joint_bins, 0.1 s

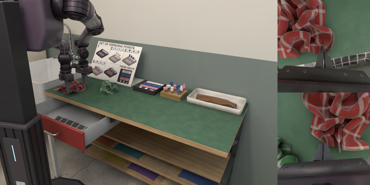R joints 70 -3 -110 40 -62 1 -31, 549 -25 855, 0 0 -100, 22 98 0, 2. L joints 59 16 -97 83 -70 -28 115, 389 22 854, 0 0 -100, -64 -77 0, 2. Torso joints 877. Base. Camera -856 -659 1404, 91 16 -38, 18 -98 2

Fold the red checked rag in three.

132 134 133 139 123 124 136 0 134 131 127 136 124 132 134 0 128 128 128 128
